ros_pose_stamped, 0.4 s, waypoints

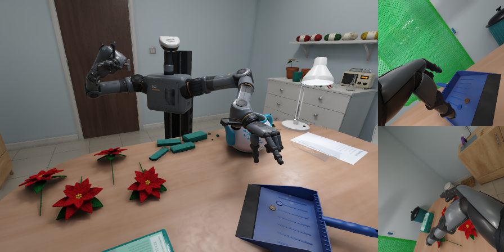R 543 -55 377, 57 81 -15, 77 -59 -25, 96, tips 17 -13 122, 29 106 124, 6 107 125, -18 107 121. L 628 641 149, 37 36 -86, -61 -61 -52, 69, tips 17 12 122, 29 -103 124, 6 -44 75, -13 -40 67. Camera 1214 577 477, -87 -32 -38, -35 94 2
right_pose: {position: {x: 0.5428, y: -0.0552, z: 0.3765}, orientation: {x: -0.713, y: -0.261, z: -0.534, w: 0.373}}
right_gripper: {position: 0.0960}
right_thumb: {thumb_x: 0.0168, thumb_y: -0.0127, thumb_z: 0.1219}
right_index: {index_x: 0.0291, index_y: 0.1059, index_z: 0.1235}
right_middle: {middle_x: 0.0056, middle_y: 0.1070, middle_z: 0.1246}
right_ring: {ring_x: -0.0180, ring_y: 0.1068, ring_z: 0.1211}
left_pose: {position: {x: 0.6283, y: 0.6413, z: 0.1486}, orientation: {x: -0.890, y: 0.369, z: -0.105, w: 0.246}}
left_gripper: {position: 0.0688}
left_thumb: {thumb_x: 0.0168, thumb_y: 0.0118, thumb_z: 0.1219}
left_index: {index_x: 0.0288, index_y: -0.1034, index_z: 0.1244}
left_middle: {middle_x: 0.0056, middle_y: -0.0435, middle_z: 0.0748}
left_ring: {ring_x: -0.0131, ring_y: -0.0403, ring_z: 0.0665}

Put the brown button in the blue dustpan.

right_pose: {position: {x: 0.5431, y: -0.0553, z: 0.3765}, orientation: {x: -0.713, y: -0.260, z: -0.534, w: 0.372}}
left_pose: {position: {x: 0.6192, y: 0.6340, z: 0.1591}, orientation: {x: -0.881, y: 0.369, z: -0.117, w: 0.274}}
left_gripper: {position: 0.0708}
left_thumb: {thumb_x: 0.0169, thumb_y: 0.0130, thumb_z: 0.1214}
left_index: {index_x: 0.0288, index_y: -0.1049, index_z: 0.1239}
left_middle: {middle_x: 0.0056, middle_y: -0.0436, middle_z: 0.0750}
left_ring: {ring_x: -0.0132, ring_y: -0.0403, ring_z: 0.0667}
